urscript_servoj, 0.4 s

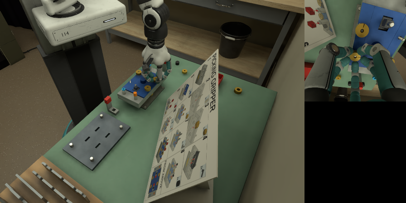R joints -28 26 129 0 25 -132, 412 187 88, 0 0 -100, -94 34 0, 25, tips 0 -21 146, 19 -7 146, 12 16 146, -12 16 146, -19 -6 146. Torso joints 775. Base. Camera 938 -186 636, -57 38 -73, 57 82 -2
servoj([-0.4859, 0.4614, 2.2447, -0.0039, 0.4374, -2.3023])
rq_move(215)
set_thumb([0.000, -0.021, 0.146])
set_index([0.019, -0.007, 0.146])
set_middle([0.012, 0.016, 0.146])
set_ring([-0.012, 0.016, 0.146])
set_little([-0.019, -0.006, 0.146])
set_torso([0.775])
set_base([0.000, 0.000, 0.0000])

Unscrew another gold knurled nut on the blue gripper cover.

servoj([-0.4837, 0.4588, 2.2442, 0.0028, 0.4429, -1.4916])
rq_move(206)
set_thumb([0.000, -0.023, 0.146])
set_index([0.022, -0.007, 0.146])
set_middle([0.014, 0.019, 0.146])
set_ring([-0.014, 0.018, 0.146])
set_little([-0.022, -0.007, 0.146])
